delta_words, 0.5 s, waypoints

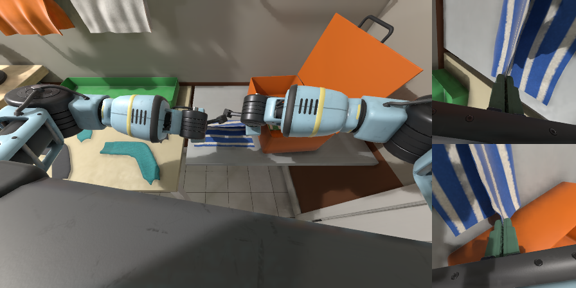R 145 454 388, 19 84 50, -2 -50 86, 2. L -63 455 379, -1 78 63, 2 63 -78, 2. Base. Head 9 57. Camera 1301, 0 84 54, 100 0 0

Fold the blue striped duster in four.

R right 1 down 11 near 19 tipaway 1 cw 1 close 2 L right 1 down 12 near 16 tipaway 2 close 2 B500500500 E500500
